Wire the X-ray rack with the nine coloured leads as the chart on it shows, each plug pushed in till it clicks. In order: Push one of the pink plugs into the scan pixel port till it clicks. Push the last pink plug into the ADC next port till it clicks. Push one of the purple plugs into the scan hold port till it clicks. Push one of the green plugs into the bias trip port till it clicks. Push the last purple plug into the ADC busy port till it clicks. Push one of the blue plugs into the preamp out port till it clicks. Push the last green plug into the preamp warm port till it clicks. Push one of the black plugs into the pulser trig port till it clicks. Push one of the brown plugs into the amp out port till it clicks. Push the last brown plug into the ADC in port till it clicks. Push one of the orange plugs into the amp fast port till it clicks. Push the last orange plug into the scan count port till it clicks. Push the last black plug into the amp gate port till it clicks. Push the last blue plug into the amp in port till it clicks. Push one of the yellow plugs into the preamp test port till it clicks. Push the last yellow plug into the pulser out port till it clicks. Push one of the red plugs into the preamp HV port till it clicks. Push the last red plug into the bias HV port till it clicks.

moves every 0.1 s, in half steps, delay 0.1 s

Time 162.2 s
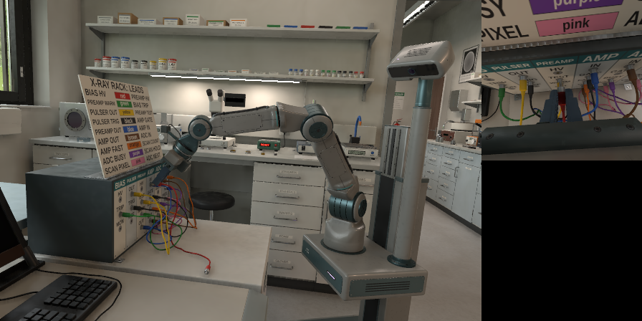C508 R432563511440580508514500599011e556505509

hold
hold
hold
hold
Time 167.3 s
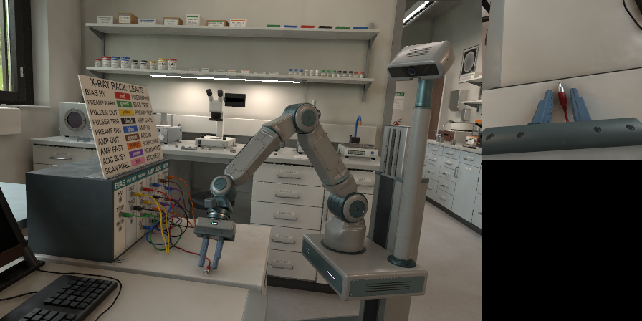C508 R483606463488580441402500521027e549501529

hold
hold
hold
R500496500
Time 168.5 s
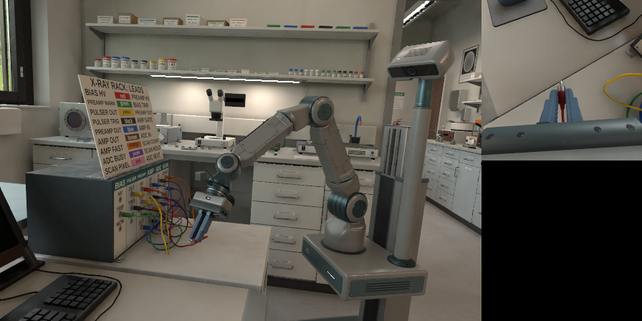C508 R469584468461580455425501566011e563494525

R415440517500566500500
R415442517501566502500
R415442517501566502500e507538407
R415440517499566503500e493552404
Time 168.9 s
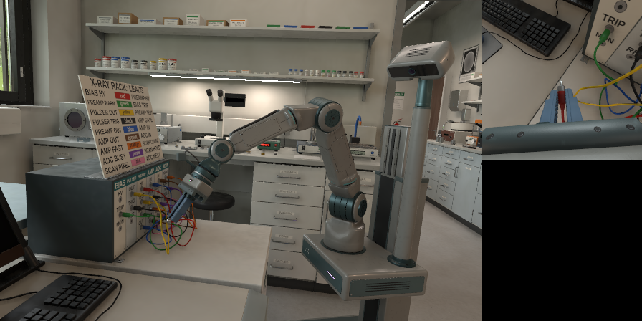C508 R452572472445580477461500592011e566499510

R414440518498566501500
R413444521499564503500
R414460518501556502500
R422480515501544502500
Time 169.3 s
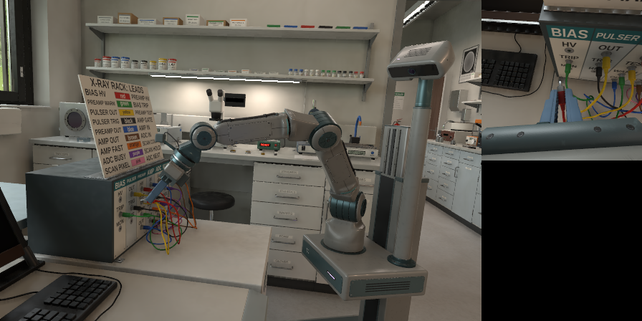C508 R434560476439579504506500600011e557513495

R441510512500526500500
R465528508
R485524503
R496510501
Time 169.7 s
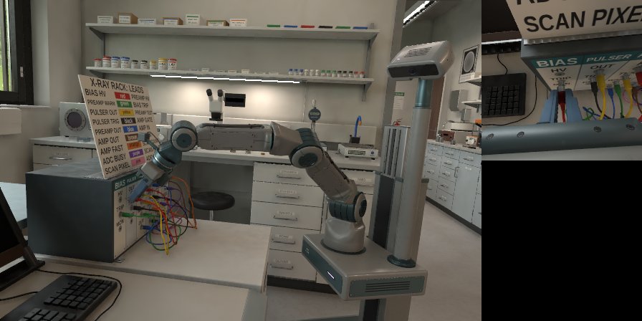C508 R427564477440579509514500599011e548522493

hold
hold
hold
R491498501499504498500
R484498501498508497500
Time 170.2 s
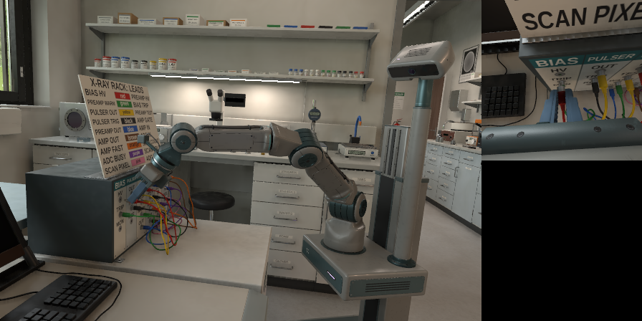C508 R427564477440579509515500599011e548523494

R479500501
R482500502
R483498504
R481500503
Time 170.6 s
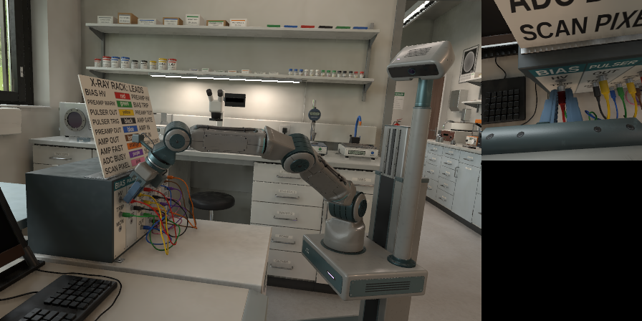C508 R424564477442581510517500598012e542527495

R476500504501500502500
R471500507
R473500506
R477500505
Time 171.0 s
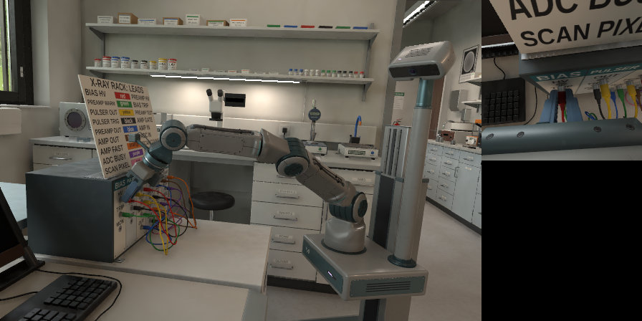C508 R422564477443582510518500598012e538531497

R482500505
hold
R483500506
hold
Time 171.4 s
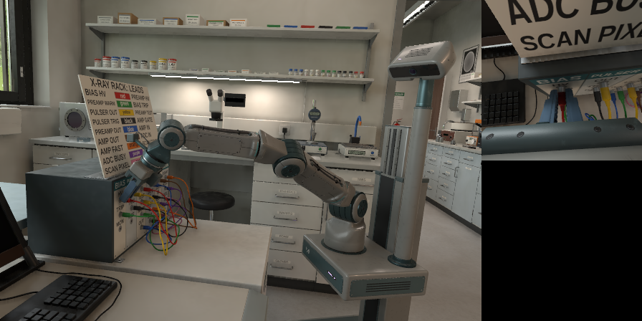C508 R422564477443582510517500598012e538531498

hold
hold
R489500505
R495500503502500506516
R497500502
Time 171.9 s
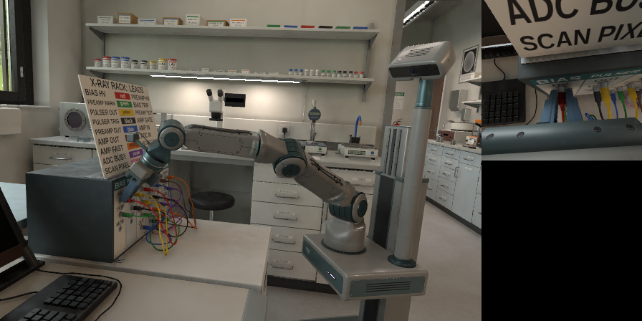C508 R422564477442581510517500599013e539530497

hold
R502500496
R505496497
R521482491499500498500
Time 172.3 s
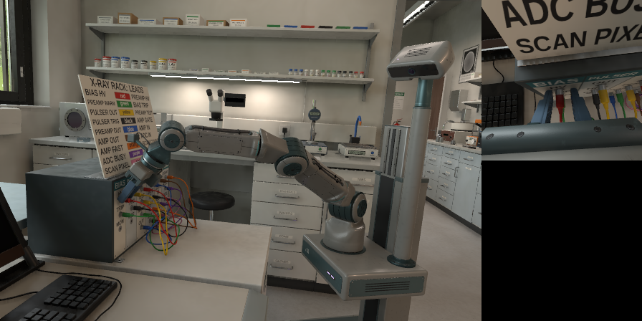C508 R421564478441580511518500598028e540529496

R539466491499500496500
R562454489
R577452490499500498522
R588454488499500498500e591436482
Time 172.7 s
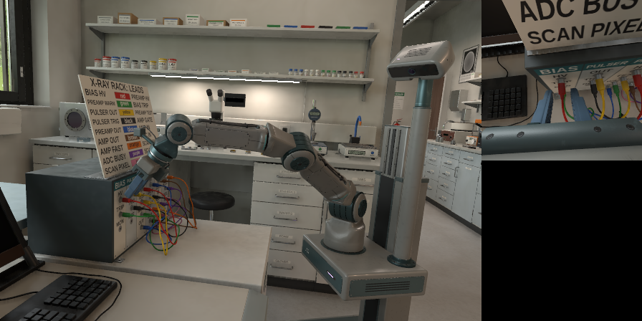C508 R432557475443581510517500599028e550520494

R592460491
R592468491
R594470491
R592472491
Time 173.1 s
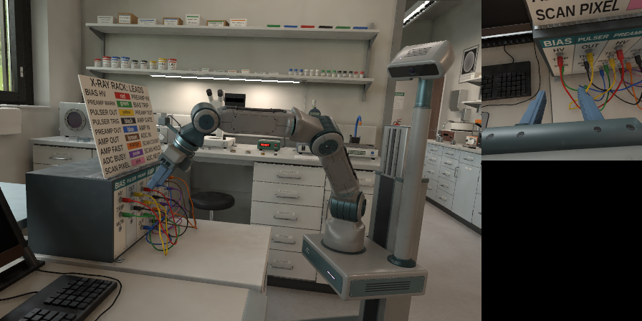C508 R451549473443582510517500599050e569508493

R584476490
R568480494
R552484495
R528490499
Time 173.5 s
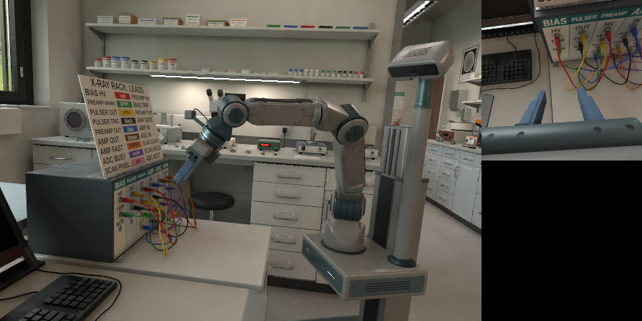C508 R464545471443582510517500599050e582501495

R511496498
hold
hold
hold
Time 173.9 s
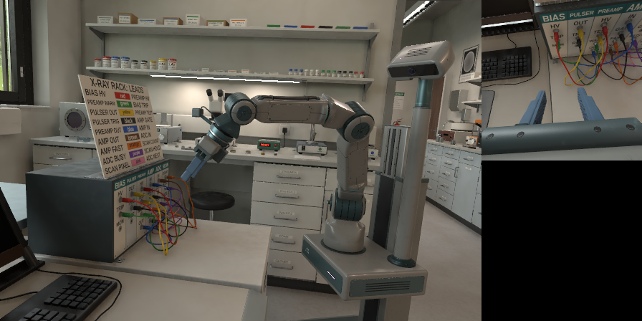C508 R466544471443582510517500598050e583501495

R502500499
hold
hold
hold
hold
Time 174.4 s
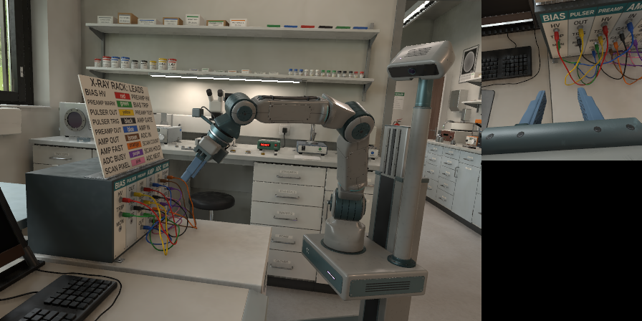C508 R467544471443582510517500598050e583501495

hold
hold
hold
hold
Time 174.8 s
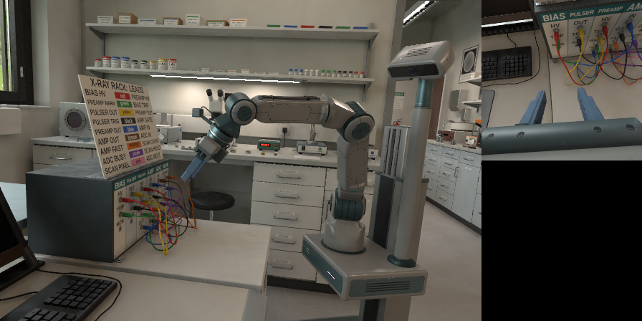C508 R467544471443582510517500598050e583501495

hold
hold
hold
hold
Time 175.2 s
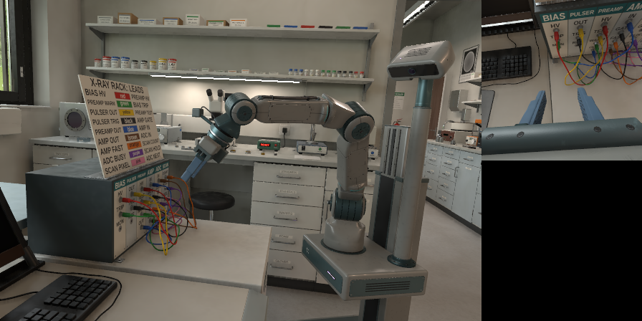C508 R467544471443582510517500598050e583501495

done
